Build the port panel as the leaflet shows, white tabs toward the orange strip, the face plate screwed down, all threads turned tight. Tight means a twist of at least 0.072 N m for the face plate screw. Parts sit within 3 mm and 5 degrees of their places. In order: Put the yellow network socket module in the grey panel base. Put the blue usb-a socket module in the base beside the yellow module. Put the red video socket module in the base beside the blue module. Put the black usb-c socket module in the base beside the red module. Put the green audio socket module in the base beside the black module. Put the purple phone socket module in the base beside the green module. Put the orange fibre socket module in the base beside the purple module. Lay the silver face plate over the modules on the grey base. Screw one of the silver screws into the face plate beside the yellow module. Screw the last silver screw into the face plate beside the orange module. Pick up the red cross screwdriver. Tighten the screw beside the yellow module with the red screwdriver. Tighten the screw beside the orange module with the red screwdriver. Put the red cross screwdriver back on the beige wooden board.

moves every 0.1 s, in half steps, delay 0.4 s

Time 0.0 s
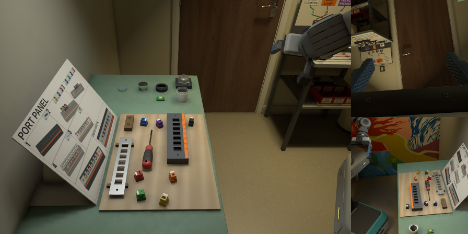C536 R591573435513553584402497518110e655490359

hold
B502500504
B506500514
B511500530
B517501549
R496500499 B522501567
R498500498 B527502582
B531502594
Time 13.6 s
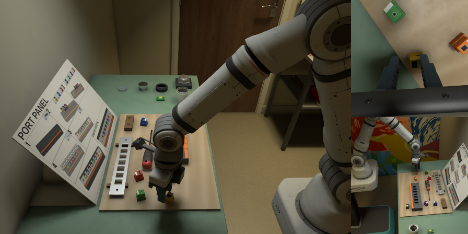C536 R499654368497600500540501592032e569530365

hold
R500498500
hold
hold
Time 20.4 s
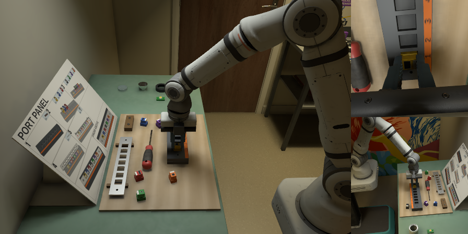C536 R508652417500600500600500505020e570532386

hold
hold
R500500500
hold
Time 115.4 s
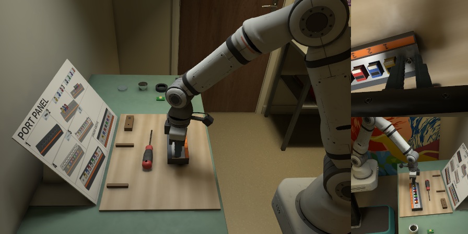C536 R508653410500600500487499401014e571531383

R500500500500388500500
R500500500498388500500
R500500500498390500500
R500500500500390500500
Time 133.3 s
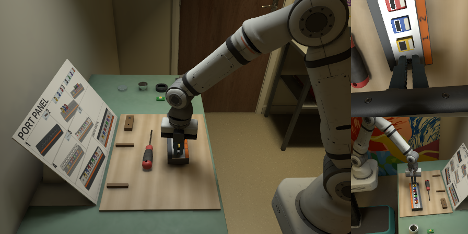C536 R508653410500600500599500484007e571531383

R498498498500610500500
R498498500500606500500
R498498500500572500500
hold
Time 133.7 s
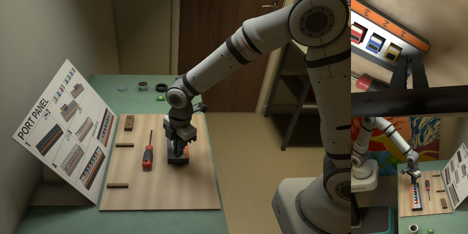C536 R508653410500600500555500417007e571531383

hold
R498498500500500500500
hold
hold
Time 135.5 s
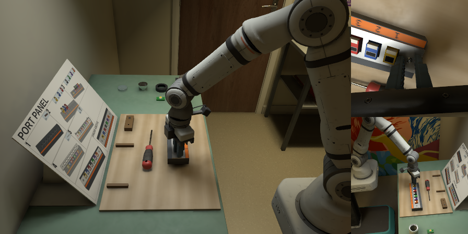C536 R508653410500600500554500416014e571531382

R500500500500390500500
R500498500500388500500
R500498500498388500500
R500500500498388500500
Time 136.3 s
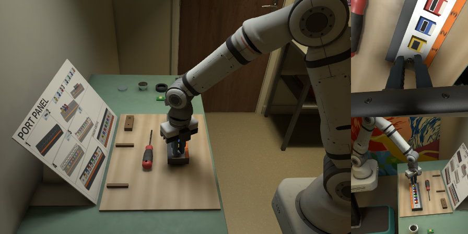C536 R508653410500600500581500558014e571531382

R502500500498388500500
R502500500500390500500
R500500500500392502500
R498498500500416502500
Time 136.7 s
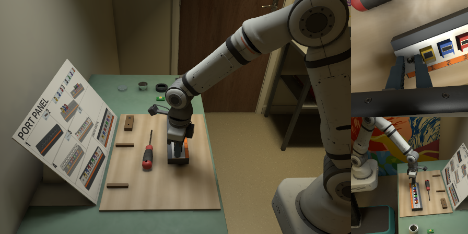C536 R508653410500600500513500599014e571531382

R500498500500444500500
R500500500500460500500
R500500500500464500500
R500500500500464500500
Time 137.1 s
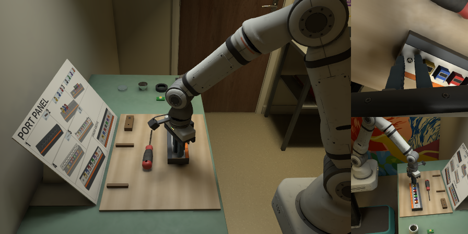C536 R508653410500600500438500578014e571531383

R502500500500464500500
R500500500500464500500
R500500500500464500500
R500498500500462500500
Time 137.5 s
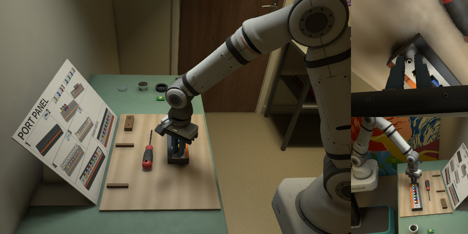C536 R508653410500600500415500552014e571531383

R500500500500462500500
R500500500500464500500
R500500500500462500500
R500498500500436500500
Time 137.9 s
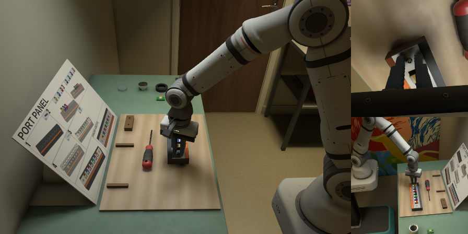C536 R508653410500600500404500527014e571531382

R502498500498408500500
R500500500498394500500
R500500500500394500500
R500500500500428502500
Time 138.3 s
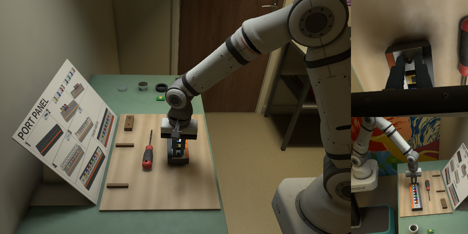C536 R508653410500600500400500500014e571531382

hold
R500500500500496500500
R500500500500500500486
hold
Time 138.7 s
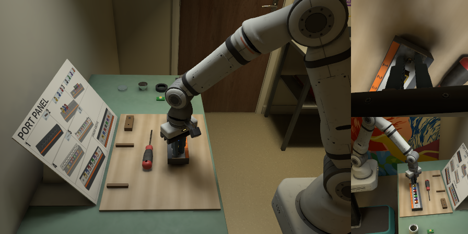C536 R508653410500600500425500434014e571531382

hold
hold
hold
hold
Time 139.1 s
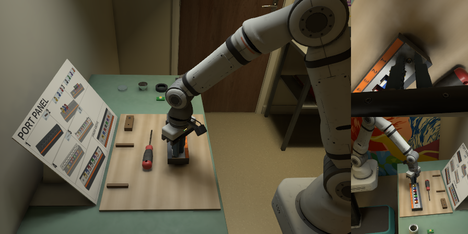C536 R508653410500600500434500425014e571531382

R500500500500506500500
R500500500500540500500
R500500500500582498500
R500500500500606498500
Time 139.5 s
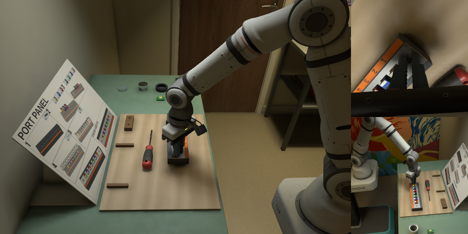C536 R508653410500600500434499425007e571531383

R500500500500612500500
R500500500502612500500
R500500500502608500500
R500500500500584500500
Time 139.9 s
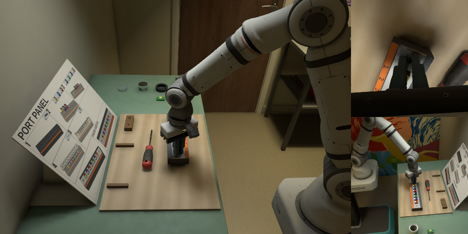C536 R508653410500600499410500456007e571531383

R500500500500556500500
R500500500500540500500
R500500500500536500500
R500500500500536500500
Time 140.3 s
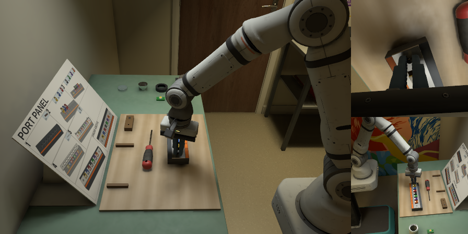C536 R508653410500600500406500533007e571531382

R500500500500536500500
R500500500500536500500
R500500500500536500500
R500500500500536500500
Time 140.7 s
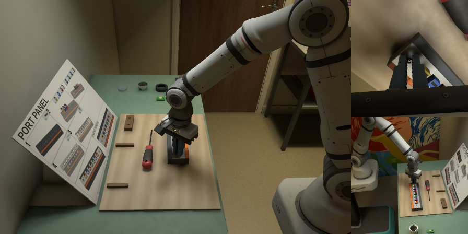C536 R508653410500600500420500560007e571531383

R500500500500538500500
R500500500500538500500
R500500500500536500500
R500500500500536500500
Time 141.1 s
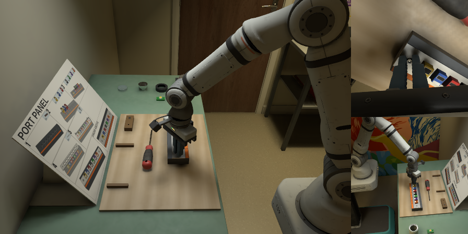C536 R508653410500600500439500579007e571531383

R500500500500536500500
R500500500500536500500
R500500500500536500500
R500500500500536498500
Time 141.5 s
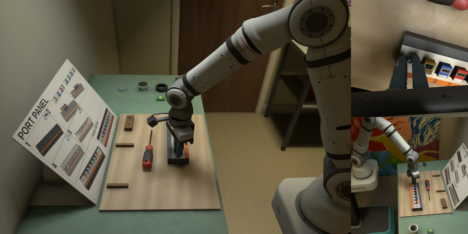C536 R508653410500600500462500593007e571531383

R500500500500540500500
R500500500500564500500
R500500500500592500500
R500500500500608500500
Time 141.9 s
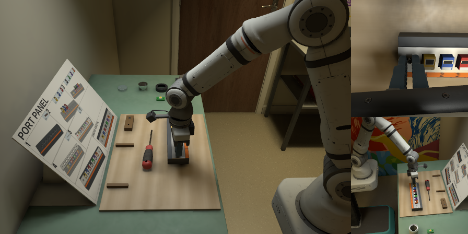C536 R508653410500600500488500599007e571531383

R500500500500610500500
R500500500500610500500
R500500500500612500500
R500500500502612500500
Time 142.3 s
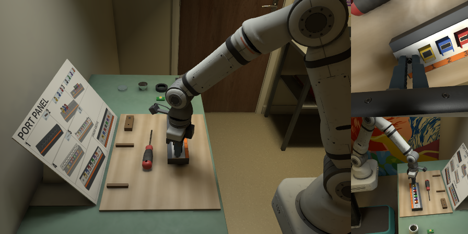C536 R508653410500600500541500591007e571531383

R500500500502612498500
R500500500500610500500
R500500500500610500500
R500500500500612500500
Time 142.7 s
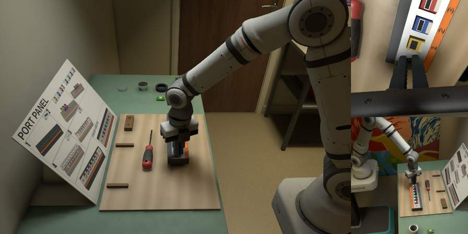C536 R508653410500600500594501533007e571531383

R500500500500612500500
R500500500502612500500
R500500500502612500500
R500500500500610500500
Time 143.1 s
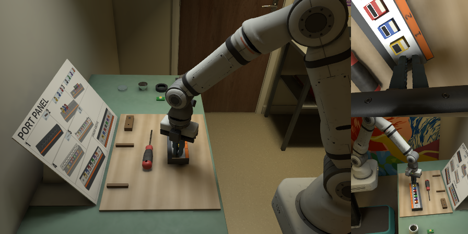C536 R508653410500600500589500455007e571531383

R500500500500606500500
R500500500500570500500
R500498500500528500500
hold
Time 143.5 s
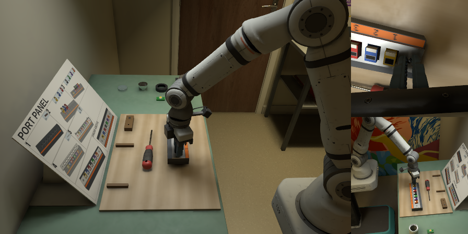C536 R508653410500600500528500404007e571531383

hold
hold
hold
hold
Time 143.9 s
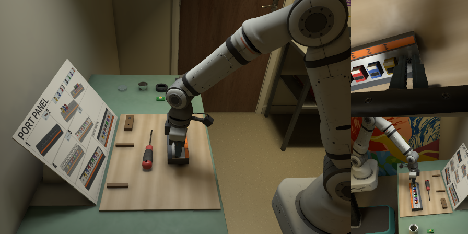C536 R508653410500600499487499401007e571531383

hold
hold
R500498500500500500510
R500498500500500500508
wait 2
R500496500
R500488500
R493478507502492502500
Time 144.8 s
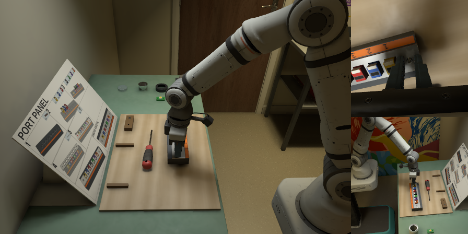C536 R508653410500600499487499401017e571531383

R479472521503478504500
R460472541507458509504
R441480563512438514500
R428486575516424514507
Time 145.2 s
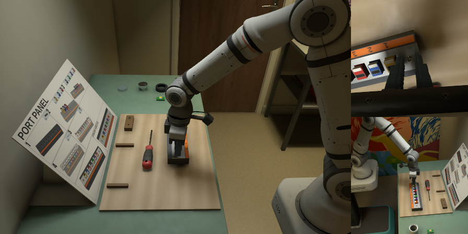C536 R508651410500600500488500401015e571531382

R423490583521420513500
R423492583521418511500
R425496579520418505500
R430504575514422498500
